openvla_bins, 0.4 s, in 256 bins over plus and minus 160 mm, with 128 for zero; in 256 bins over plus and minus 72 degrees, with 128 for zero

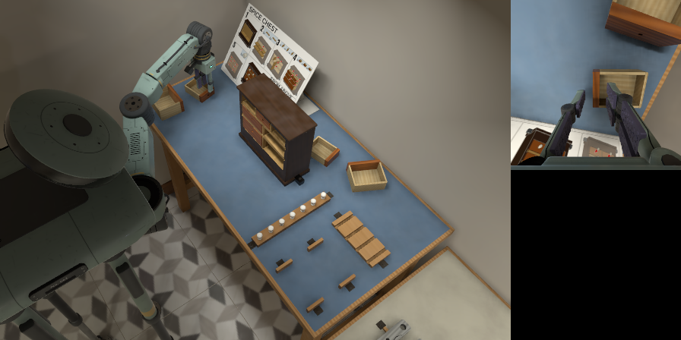R -194 -333 1795, 0 58 82, -75 -54 38, 36. Base. Camera 1339, 0 -58 -82

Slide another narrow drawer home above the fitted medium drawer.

128 145 151 128 128 128 0 128 128 128
